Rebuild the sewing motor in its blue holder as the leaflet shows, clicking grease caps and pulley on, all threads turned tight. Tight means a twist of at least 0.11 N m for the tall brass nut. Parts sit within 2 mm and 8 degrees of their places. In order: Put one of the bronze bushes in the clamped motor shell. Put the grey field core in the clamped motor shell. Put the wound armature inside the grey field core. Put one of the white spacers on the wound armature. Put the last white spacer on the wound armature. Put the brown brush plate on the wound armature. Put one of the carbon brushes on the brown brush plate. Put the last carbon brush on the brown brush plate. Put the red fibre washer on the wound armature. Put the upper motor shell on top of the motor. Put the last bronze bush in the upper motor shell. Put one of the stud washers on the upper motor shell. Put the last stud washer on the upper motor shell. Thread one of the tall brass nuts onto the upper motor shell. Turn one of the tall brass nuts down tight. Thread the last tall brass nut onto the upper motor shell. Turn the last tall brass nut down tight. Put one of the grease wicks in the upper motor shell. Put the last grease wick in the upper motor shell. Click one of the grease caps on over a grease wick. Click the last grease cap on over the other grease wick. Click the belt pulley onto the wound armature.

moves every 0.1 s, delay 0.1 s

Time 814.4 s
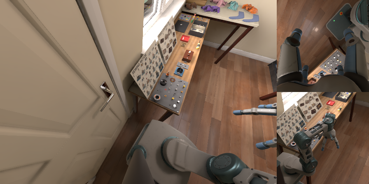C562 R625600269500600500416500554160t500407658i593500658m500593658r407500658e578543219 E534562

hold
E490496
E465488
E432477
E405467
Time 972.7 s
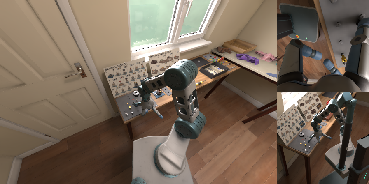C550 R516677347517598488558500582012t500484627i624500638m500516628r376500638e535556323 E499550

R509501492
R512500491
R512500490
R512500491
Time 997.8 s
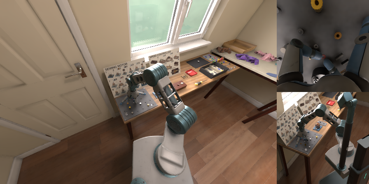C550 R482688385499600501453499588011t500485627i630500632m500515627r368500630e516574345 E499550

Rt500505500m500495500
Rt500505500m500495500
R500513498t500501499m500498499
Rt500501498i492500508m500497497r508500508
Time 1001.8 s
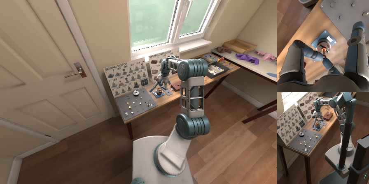C550 R548662404501600501453500589004t500489627i615500646m500512627r391500650e556563340 E499550

hold
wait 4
R500502500
R499504500
R499506500
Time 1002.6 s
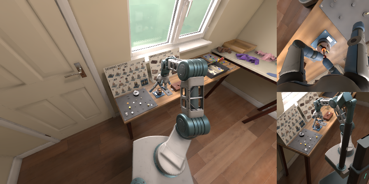C550 R548663404501600501453500589004t500489627i615500646m500512627r391500650e556563340 E499550

R499506500
R500506500
R500505500
R500505500
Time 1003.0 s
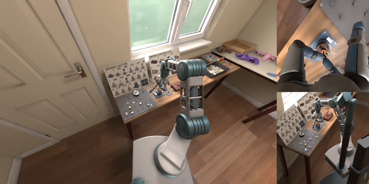C550 R548665404501600501453500589004t500489627i615500646m500512627r391500650e555564341 E499550

R500506500
R500506500
R500506500
R500506500
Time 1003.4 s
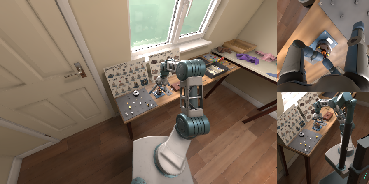C550 R548668404501600501453500589004t500489627i615500646m500512627r391500650e555565342 E499550

R500506500
R500505500
R500505500
R500506500
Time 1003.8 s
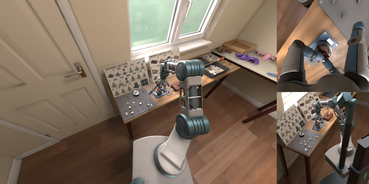C550 R548670404501600501453500589004t500489627i615500646m500512627r391500650e555566343 E499550

R500505500
R500504500
hold
R500501500
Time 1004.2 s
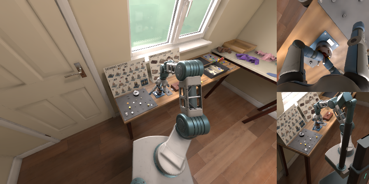C550 R548672404501600501453500589004t500489627i615500646m500512627r391500650e555567344 E499550

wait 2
Rt500501499m500498498
Rt500501500m500499500
Rt500498500m500502500
Rt500496500m500504500
Rt500493500i501500499m500507500r498500499
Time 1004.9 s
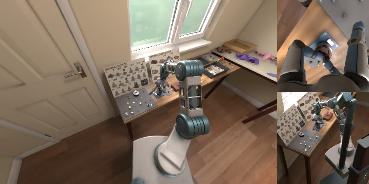C550 R548672404501600501453500589008t500487627i615500646m500514628r391500650e555567344 E499550

Ri505500496m500505500r492500494
Ri506500495r490500492
Ri506500495r491500493
Ri505500496r493500494
